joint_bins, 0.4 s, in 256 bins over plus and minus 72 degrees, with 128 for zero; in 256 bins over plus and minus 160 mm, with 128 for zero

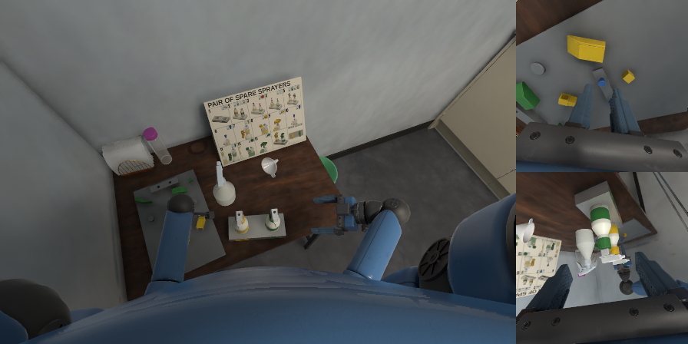R joints 42 -13 101 52 -111 -107, 331 -222 215, 22 80 -56, -96 27 0, 93. L joints -4 -8 90 -12 -80 83, 384 239 80, 5 20 -98, -97 23 0, 28. Torso joints 843. Base. Camera 95 -6 990, 47 -5 -88, -10 -100 0

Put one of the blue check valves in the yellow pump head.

128 128 128 128 128 128 252 130 131 115 128 139 126 75 128 128 128 128
